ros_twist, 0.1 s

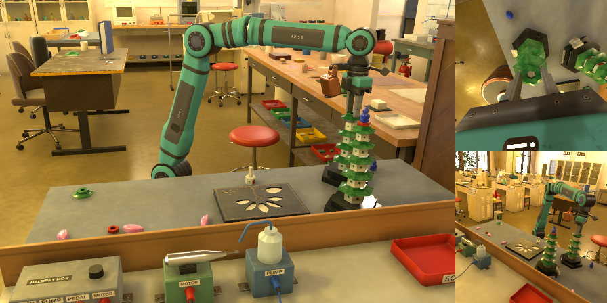R 385 641 247, -1 0 -100, 98 17 -1, 38. Camera 1660 185 619, -93 3 -37, 4 100 0

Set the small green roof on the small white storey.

twist: {linear: {x: 0.001, y: 0.002, z: -0.023}, angular: {x: 0.00, y: 0.00, z: 0.00}}
gripper: {position: 0.027}
